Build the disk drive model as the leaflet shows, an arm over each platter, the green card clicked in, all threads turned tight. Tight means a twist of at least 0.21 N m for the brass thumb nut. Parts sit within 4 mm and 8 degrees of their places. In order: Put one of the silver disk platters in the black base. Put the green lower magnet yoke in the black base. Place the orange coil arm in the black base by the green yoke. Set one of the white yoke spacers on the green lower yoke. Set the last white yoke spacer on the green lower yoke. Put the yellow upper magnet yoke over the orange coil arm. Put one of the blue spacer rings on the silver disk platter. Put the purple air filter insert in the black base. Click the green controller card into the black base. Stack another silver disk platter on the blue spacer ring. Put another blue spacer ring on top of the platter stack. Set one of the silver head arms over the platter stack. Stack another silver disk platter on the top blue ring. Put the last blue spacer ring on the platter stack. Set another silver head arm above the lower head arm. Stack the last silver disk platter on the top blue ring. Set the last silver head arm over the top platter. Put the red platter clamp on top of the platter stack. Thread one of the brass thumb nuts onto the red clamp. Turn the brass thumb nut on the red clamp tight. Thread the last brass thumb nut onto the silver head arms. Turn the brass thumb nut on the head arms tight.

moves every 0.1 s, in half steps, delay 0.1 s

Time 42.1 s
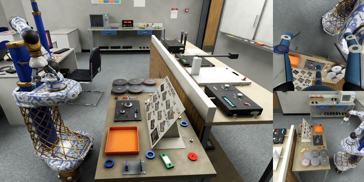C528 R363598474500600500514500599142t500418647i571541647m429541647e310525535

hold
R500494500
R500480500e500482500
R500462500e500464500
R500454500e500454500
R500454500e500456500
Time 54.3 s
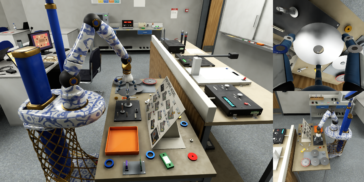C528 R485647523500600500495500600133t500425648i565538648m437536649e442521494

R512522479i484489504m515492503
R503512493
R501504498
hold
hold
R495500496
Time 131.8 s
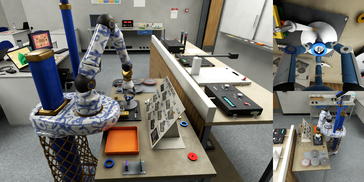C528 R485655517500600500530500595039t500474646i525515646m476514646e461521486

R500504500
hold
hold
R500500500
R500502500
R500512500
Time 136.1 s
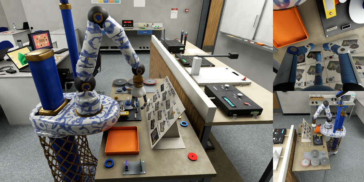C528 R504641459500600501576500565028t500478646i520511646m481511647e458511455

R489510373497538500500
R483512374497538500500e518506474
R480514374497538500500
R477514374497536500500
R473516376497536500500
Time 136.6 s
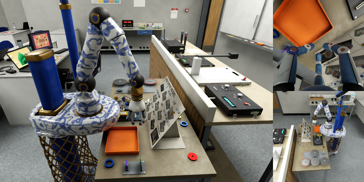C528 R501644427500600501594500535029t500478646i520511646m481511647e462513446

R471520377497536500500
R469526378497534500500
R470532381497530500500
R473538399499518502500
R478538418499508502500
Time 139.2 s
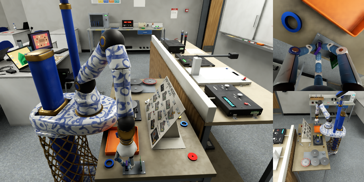C528 R490667384500600500600500504018t500483646i516509647m485508647e477530414

Rt500504500i496497500m505497500
Rt500505500i496498500m505497500
Rt500499500i496497500m501499500
Ri495497500
Ri495496499
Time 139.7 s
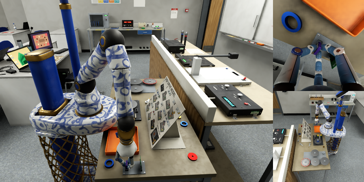C528 R490667384500600500600500504011t500484647i511507647m489507648e477530414

Ri494496499m500500499
Rt500505498i496497497m506496497
Rt500511495i490494493m513492493
Rt500516492i485490489m518489489
R500496500t500516492i484489488m517490488
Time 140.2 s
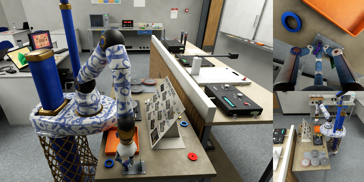C528 R490667384500600500600500504004t500486646i506505645m494505645e477530414

R500488500
R500480500
R500474500e497486523
R500468503
R501464508
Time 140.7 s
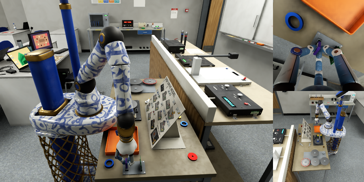C528 R491662384500600500600500504003t500486646i506505645m494505645e476527418

R508464529
R519470559
R528474589
R534476611
R534478621
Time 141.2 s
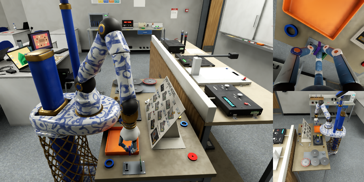C528 R495654401500600500600500504003t500486646i506505645m494505645e473520433

R532482623
R530484626504498501500
R527486626509498502500
R523488628513500503500
R520492626516500502500e491494544
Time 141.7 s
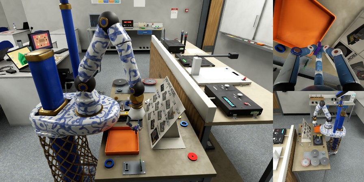C528 R502650437498600505600502504003t500486646i506505645m494505645e469516451

R517494626516498502500
R512498630516498502500
R509500630516500502500
R504504629516500502500
R500510628516500502500
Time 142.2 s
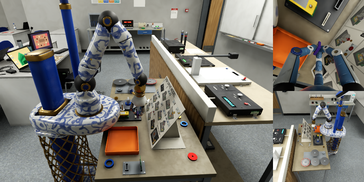C528 R504650468495599515600504505003t500486646i506505645m494505645e469516461

R496518627516500502500
R493524617516500502500
R493532599516500502500
R493534569513500503500
R497532536
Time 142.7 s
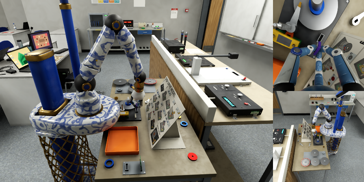C528 R502657495492596526600506506003t500486646i506505645m494505645e476521468

R500522513
R502510504
hold
hold
hold
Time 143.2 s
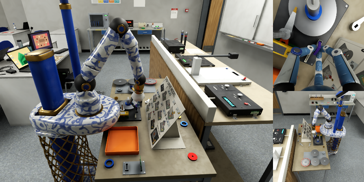C528 R501660497492596527600506506003t500486646i506505645m494505645e479524468

R504506501500502500500
R507512503499502502500
R507512501499502502500
R502510497
R499506494
R499502492498500499500
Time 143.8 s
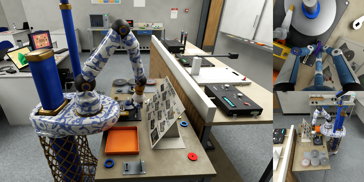C528 R503662497492596527600507504003t500486646i506505645m494505645e482526468

R498502496493500499500
R499502502484500500500
R499504507480500499500
R501504508480500499500
R499506507480500499500
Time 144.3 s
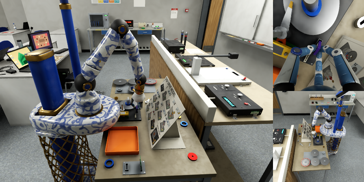C528 R502663497492598516600507504003t500486646i506505645m494505645e477526479

R499506507480500499500
R499508507481500498500
R499508507484500498500
R501510506488500498500
R501508506493500499500
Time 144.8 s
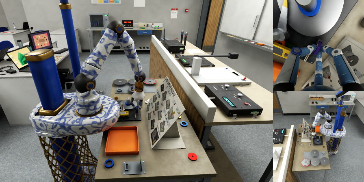C528 R502665499493600501600507502003t500486646i505505645m494505645e472529491

hold
R500502500498500499500
hold
hold
R500500500t500511495i488492492m511492493
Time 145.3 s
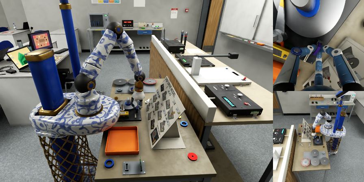C528 R503666499494600499600506502003t500486646i506505645m494505645e471530493

R500498500t500504499i496497498m504497498
Rt500499500i501500500m499500500
R501498498i501501500m499501500
R503498500t500499499i502501499m499501499
R503496500t500498499m498501499
